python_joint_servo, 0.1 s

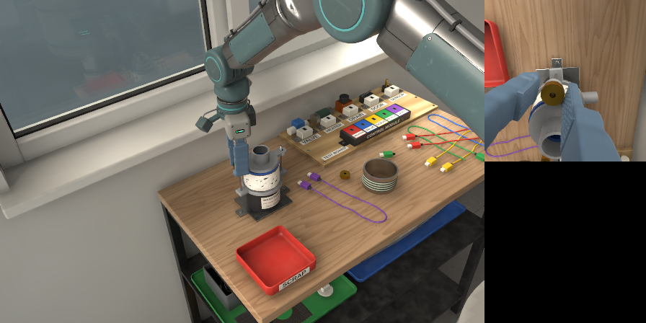R joints -3 59 69 0 50 115, 728 31 149, 3 0 -100, 93 -38 3, 31. Torso joints 258. Camera 25 460 783, 67 -42 -61, -58 -81 -8
arm.servo_j([-0.046, 1.028, 1.206, -0.002, 0.875, 2.003])
arm.gripper.move(0.031)
torso.move(0.258)

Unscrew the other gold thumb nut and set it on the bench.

arm.servo_j([-0.044, 1.033, 1.196, -0.016, 0.895, 2.333])
